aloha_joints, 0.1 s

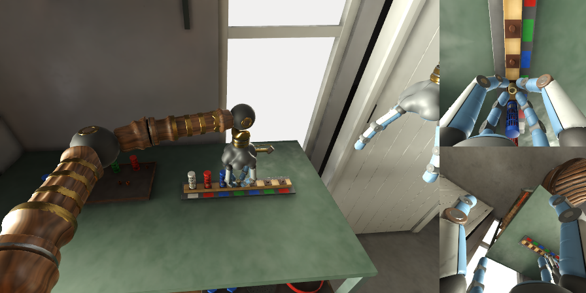R joints 70 104 -75 100 107 -101 -56, 628 -441 312, 0 0 -100, 0 100 0, 195, tips 0 -110 179, 109 0 179, 0 109 179, -109 0 179. L joints 21 84 -89 89 84 -90 123, 710 -6 52, 0 -1 -100, -57 -82 0, 28, tips 0 24 179, 24 0 179, 0 -24 179, -23 0 179. Torso joints 255. Base. Camera 124 6 663, 79 8 -61, 10 -99 0
[0.372, 1.466, -1.556, 1.556, 1.464, -1.576, 2.141, 0.15, 0.000, 0.024, 0.179, 0.024, 0.000, 0.179, 0.000, -0.024, 0.179, -0.023, 0.000, 0.179, 1.219, 1.822, -1.312, 1.750, 1.868, -1.770, -0.977, 1.00, 0.000, -0.110, 0.179, 0.109, 0.000, 0.179, 0.000, 0.109, 0.179, -0.109, 0.000, 0.179, 0.255, 0.000, 0.000, 0.000]

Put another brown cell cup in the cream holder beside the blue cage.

[0.372, 1.473, -1.547, 1.558, 1.471, -1.585, 2.143, 0.15, 0.000, 0.025, 0.179, 0.024, 0.000, 0.179, 0.000, -0.024, 0.179, -0.024, 0.000, 0.179, 1.219, 1.822, -1.312, 1.750, 1.868, -1.770, -0.977, 1.00, 0.000, -0.110, 0.179, 0.109, 0.000, 0.179, 0.000, 0.109, 0.179, -0.109, 0.000, 0.179, 0.255, 0.000, 0.000, 0.000]
